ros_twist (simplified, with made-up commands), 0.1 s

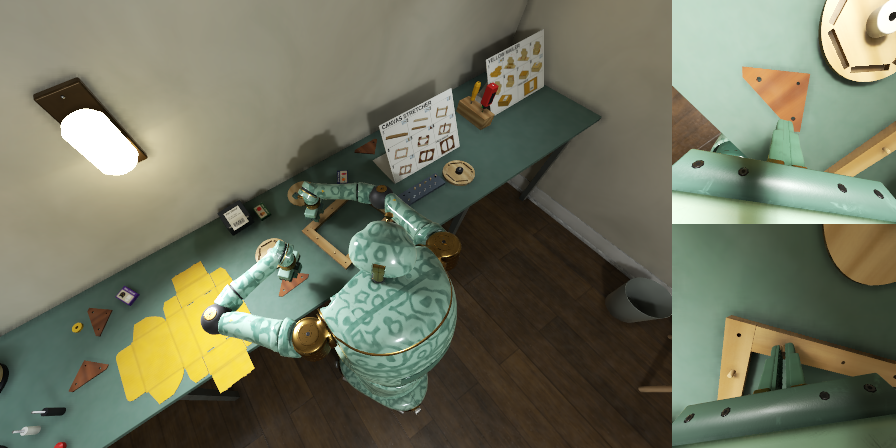R 614 -29 821, 0 0 -100, 68 -73 0, 6. L 415 189 855, 0 0 -100, 68 -74 -1, 0. Base. Camera -107 198 1999, 47 -21 -86, -53 -84 -9

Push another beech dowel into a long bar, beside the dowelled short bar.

right_twist: {linear: {x: 0.001, y: -0.004, z: -0.024}, angular: {x: 0.00, y: 0.00, z: 0.00}}
right_gripper: {position: 0.000}
left_twist: {linear: {x: 0.000, y: 0.000, z: 0.000}, angular: {x: 0.00, y: 0.00, z: 0.00}}
left_gripper: {position: 0.000}
cmd_vel: {linear: {x: 0.000, y: 0.000}, angular: {z: 0.00}}
